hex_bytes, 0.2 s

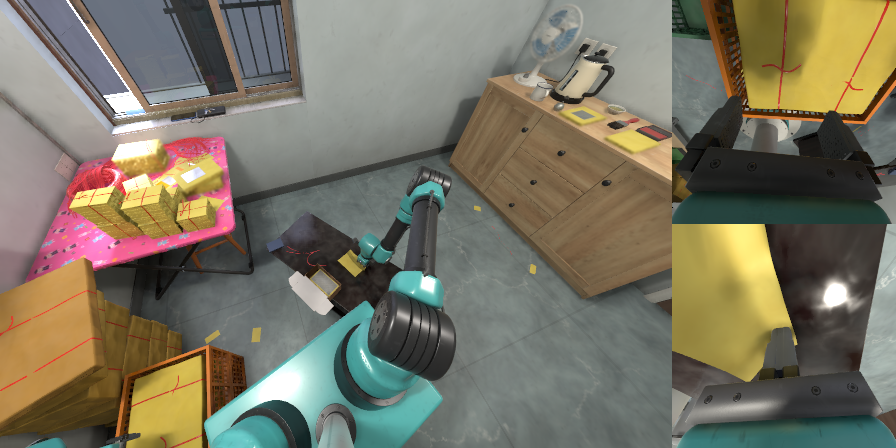R 152 1058 522, 0 100 -1, 70 1 72, 0. L -579 885 -167, 0 100 0, -24 0 97, 94. Camera 1492, 0 81 59, 100 0 0

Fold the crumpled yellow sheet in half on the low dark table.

80280580B800800800FF4800800800800800800000
